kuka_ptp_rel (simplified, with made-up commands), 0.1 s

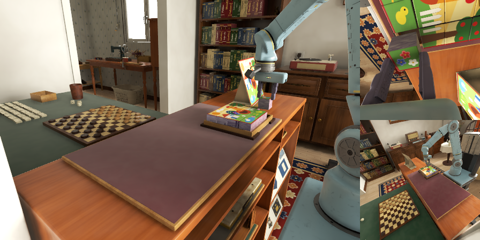R joints 41 12 8 116 -18 62 40, 393 -223 112, 0 1 -100, 100 2 0, 39. Torso joints 347. Base. Camera 125 609 309, 58 -74 -34, -78 -62 0

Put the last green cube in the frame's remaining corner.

PTP_REL {A1 -0.07, A2 0.48, A3 -0.11, A4 0.35, A5 0.24, A6 -1.01, A7 0.32}
GRIP(29.0)
